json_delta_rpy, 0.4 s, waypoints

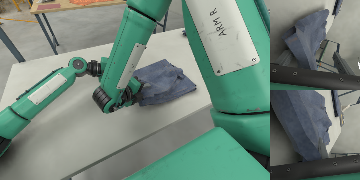R 448 -248 862, 28 -88 -39, 1 -41 91, 15. L 574 -201 871, -19 -93 -32, 0 -33 95, 96. Base. Head -26 46. Camera 127 -36 1243, 63 -30 -72, -43 -90 0

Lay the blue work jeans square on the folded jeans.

{"right": {"position": {"x": 0.6, "y": 0.5, "z": -0.4}, "rotation": {"roll": 0.0, "pitch": 0.0, "yaw": 0.1}, "grip": 0.07}, "left": {"position": {"x": 1.0, "y": 0.5, "z": -0.3}}, "base": {"forward": -0.5, "left": -0.3, "turn_left": 0.0}}
